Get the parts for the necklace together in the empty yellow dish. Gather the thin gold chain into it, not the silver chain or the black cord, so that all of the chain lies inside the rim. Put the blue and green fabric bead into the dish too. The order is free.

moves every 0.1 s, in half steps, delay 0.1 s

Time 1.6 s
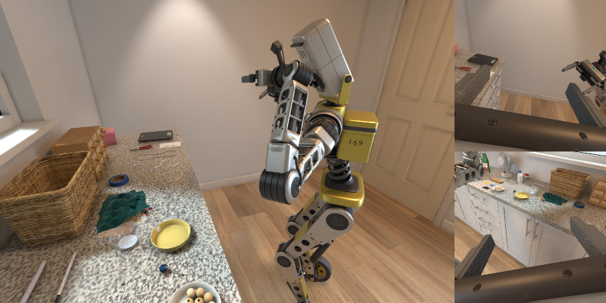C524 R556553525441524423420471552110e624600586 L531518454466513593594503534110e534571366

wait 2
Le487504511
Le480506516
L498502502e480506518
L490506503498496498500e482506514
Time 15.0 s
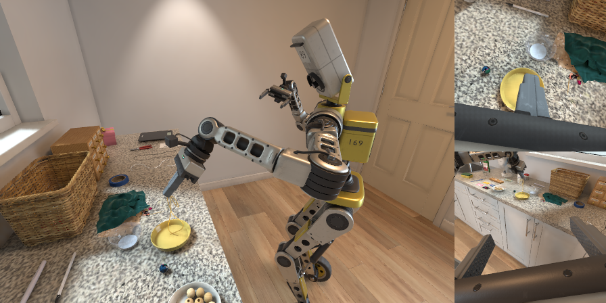C524 R556553525441524423420471552110e623600586 L459589377440576477465501594000e554558354

L498572498502500496500
L496572498
L494572499
L492570497
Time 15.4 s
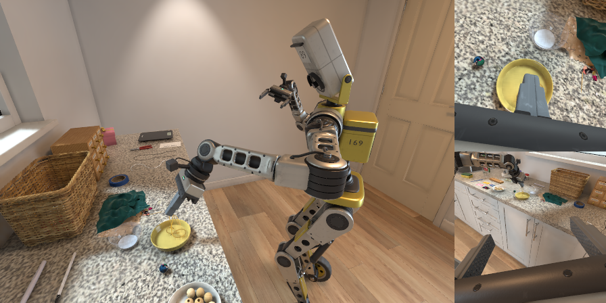C524 R556553525441524423420471552110e623600586 L458606376441578477465500594000e554558354

L490560495
L490548495
L494534497
L498520500
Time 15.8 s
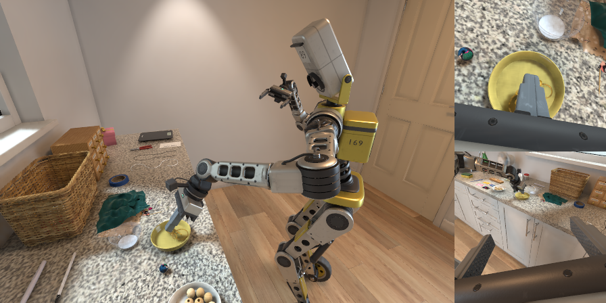C524 R556553525441524423420471552110e623600586 L457617376441578477465500594000e551559355

L500508500
L500502500
hold
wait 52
L500500500500500500520
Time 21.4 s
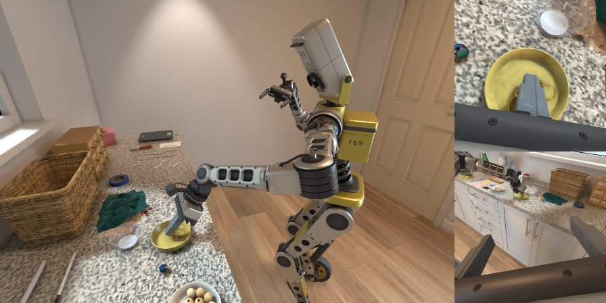C524 R556553525441524423420471552110e623600586 L456620376441577477465500594000e551559355

hold
hold
hold
hold
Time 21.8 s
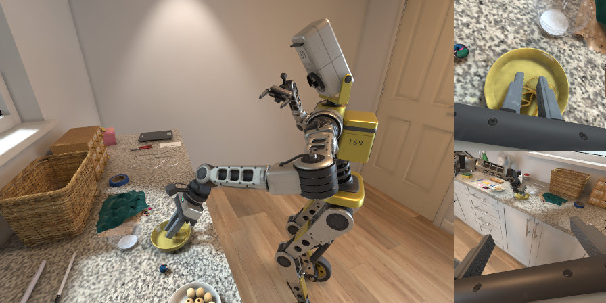C524 R556553525441524423420471552110e623600586 L456620376441577477465500594020e551559355

hold
L504490500
L510476499500498500524e511504493
L522458486500494500500
L532450467500490500500
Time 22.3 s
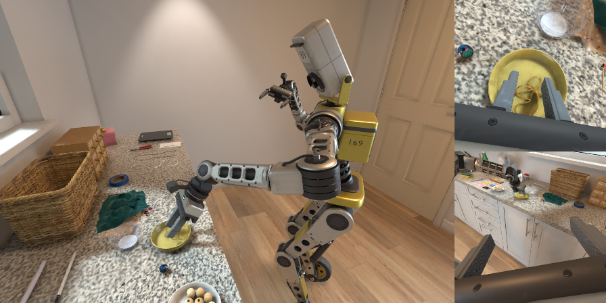C524 R556553525441524423420470552110e623600586 L458616375441578477464500593044e552559355

L535462435500490500500
L529482410500492502500
L519506409500492502500
L510520423500492500500
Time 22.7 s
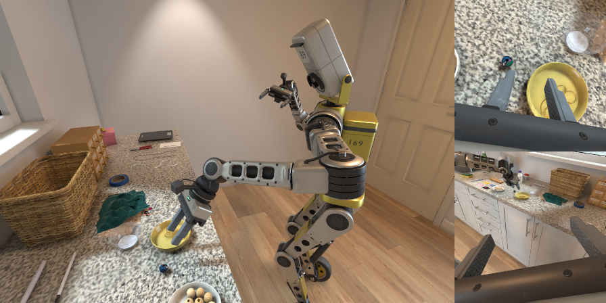C524 R556553525441524423420470552110e623600586 L464609360442577472457500590044e562557351

L501524450500494500500
L496520476500494500500
L497512492
hold
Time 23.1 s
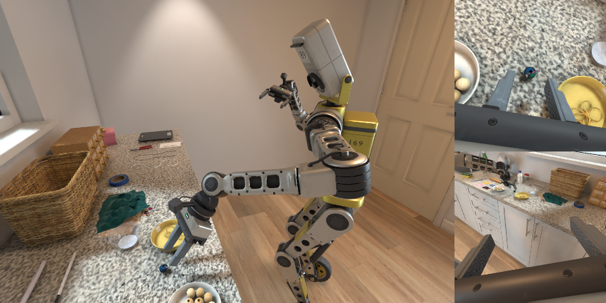C524 R556553525441524423420471552110e623600586 L465614351444577470453500588044e564556351

hold
hold
L496504500
L492510497
L488518495
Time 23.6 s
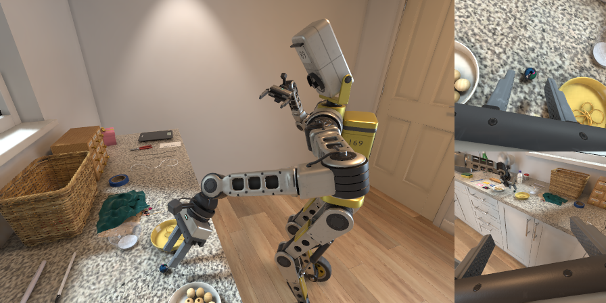C524 R556553525441524423420470552110e623600586 L464615350444577470453500588044e564556351

L483524492
L479526492
L481526492
L486520495
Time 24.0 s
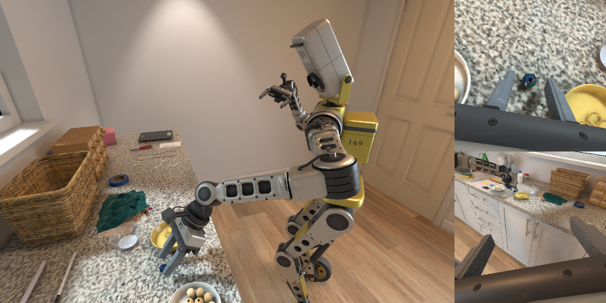C524 R556553525441524423420471552110e623600586 L460621348444577470453500588044e559557352

L492510497
L496504498
hold
hold
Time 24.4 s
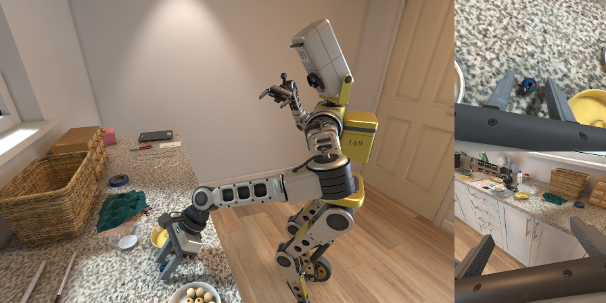C524 R556553525441524423420471552110e623600586 L459622348444577470453500588044e557558353

L500500500500500500469
hold
hold
hold
hold
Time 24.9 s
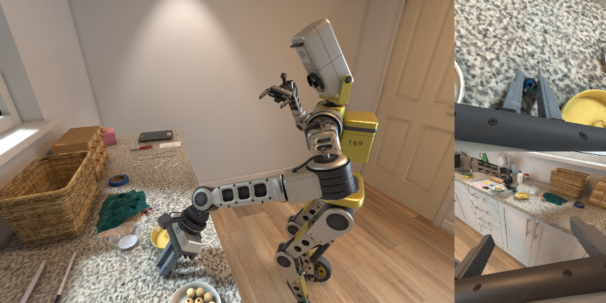C524 R556553525441524423420471552110e623600586 L459622348444577470453500588019e557558353

hold
L500490502500502500493
L499476508
L500458518500502500500
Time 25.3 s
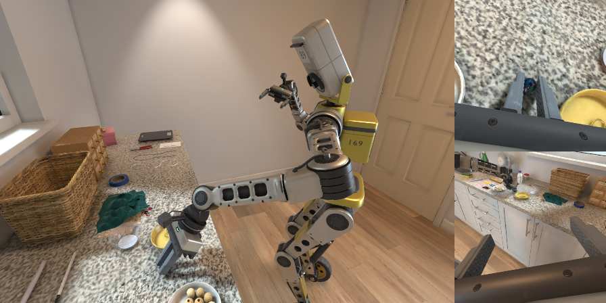C524 R556553525441524423420471552110e623600586 L458620349444577471454500589018e558558353

L497448532500504500500
L494454558500506500500
L492472580500508500500
L490494581500506498500
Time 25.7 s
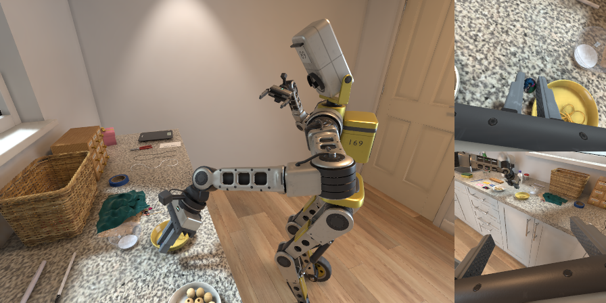C524 R556553525441524423420470552110e623600586 L458611358442577472457500590018e558557352

L491512569500504498500
L495520550500504500500
L497516528
L499508512
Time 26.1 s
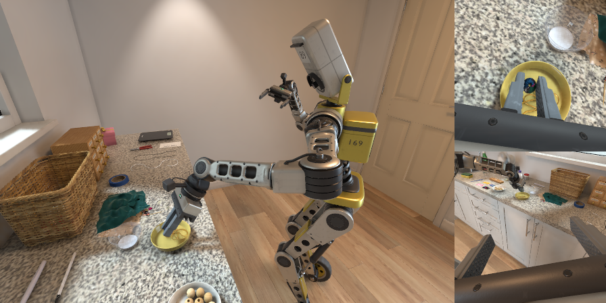C524 R556553525441524423420471552110e623600586 L457613371442577474460500592018e553559354

hold
hold
hold
L500506500
L500514500
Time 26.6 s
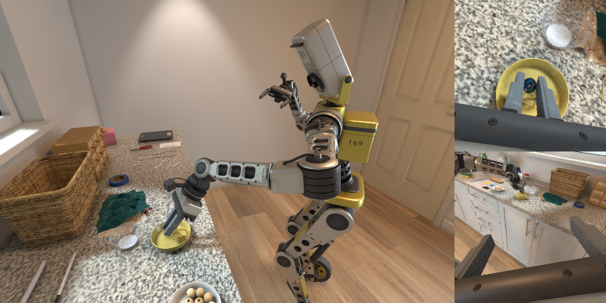C524 R556553525441524423420471552110e623600586 L456614372442577474460500592018e552559355

L500524500
L500530498
L500524498
L500516500
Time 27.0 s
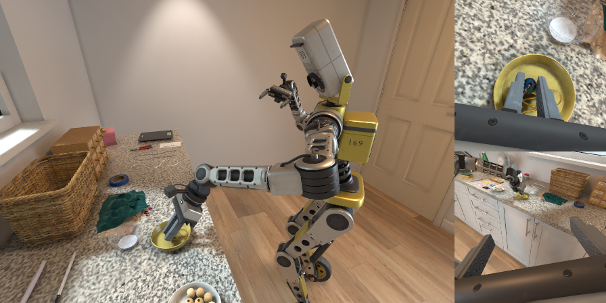C524 R556553525441524423420471552110e623600586 L456619372442577474460500592018e551559355

L500508502
hold
L500500500
hold
L500500500500500500515
hold
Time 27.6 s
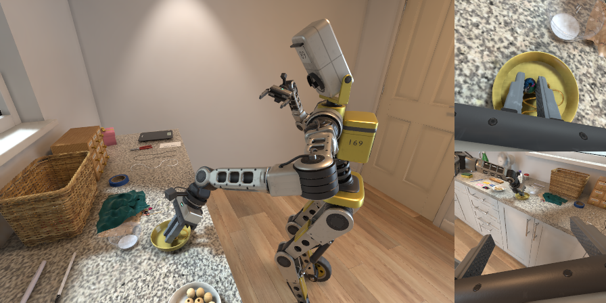C524 R556553525441524423420471552110e623600586 L456621372442577474460500592018e551559355

hold
hold
L500498500
L504492500
L508480503
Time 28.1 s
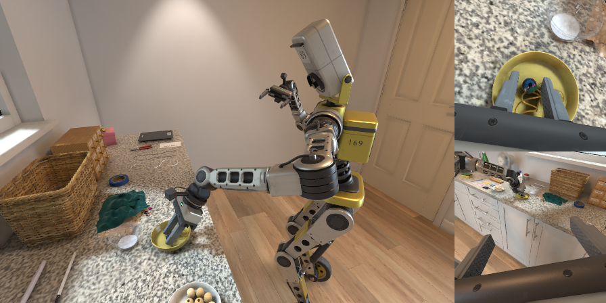C524 R556553525441524423420471552110e623600586 L456621372442577474460500592033e551559355

L515462508e517500492
L523446510500500500540e525500490
L531430513500500500540
L537420516500500498540
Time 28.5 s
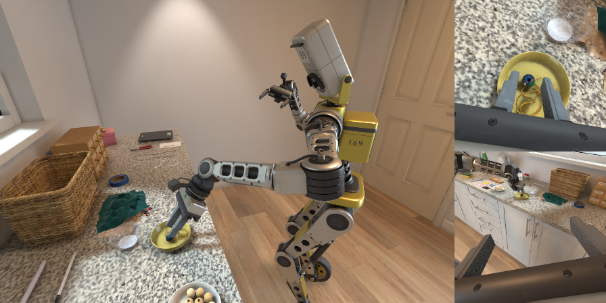C524 R556553525441524423420470552110e623600586 L460613374442577475460500592041e554559354

L540418518500500498539
L540420520
L536430518
L531442513
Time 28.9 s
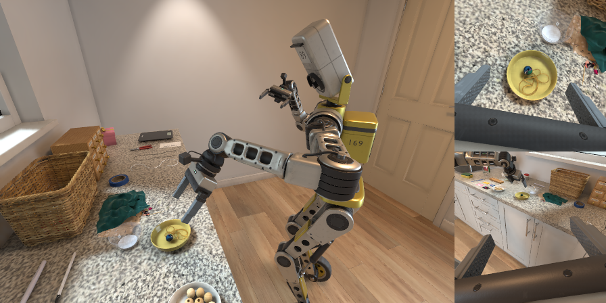C524 R556553525441524423420471552110e623600586 L468595377442577474460500592110e560558352

L521460508
L513476507
L506488505
L500496500
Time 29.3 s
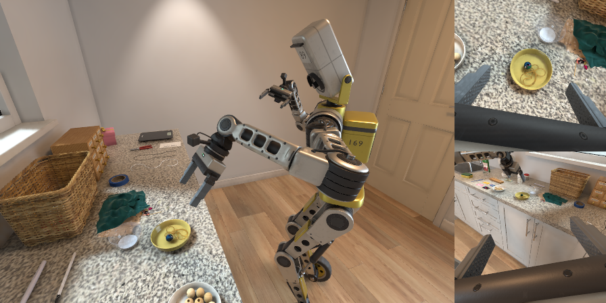C524 R556553525441524423420471552110e623600586 L474585380442578474460500592110e562557351

hold
hold
hold
hold
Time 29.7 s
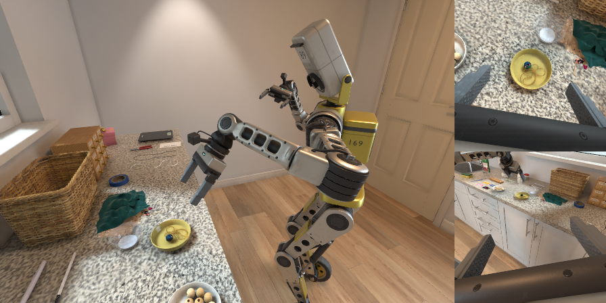C524 R556553525441524423420471552110e623600586 L474585380442578474460500592110e562557351

hold
hold
hold
hold
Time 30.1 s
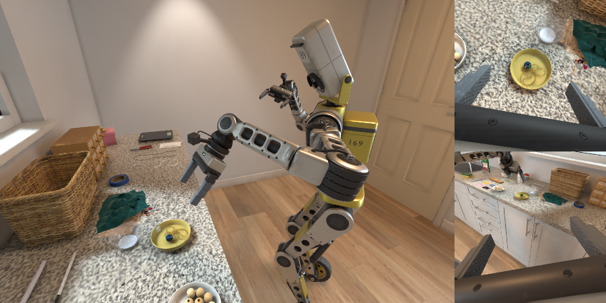C524 R556553525441524423420471552110e623600586 L474585380442578474460500592110e562557351

hold
hold
hold
hold
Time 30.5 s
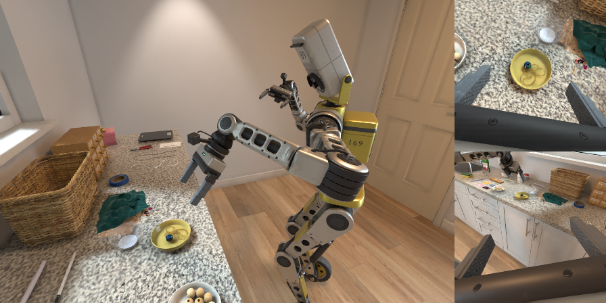C524 R556553525441524423420471552110e623600586 L474585380442578474460500592110e562557351

done
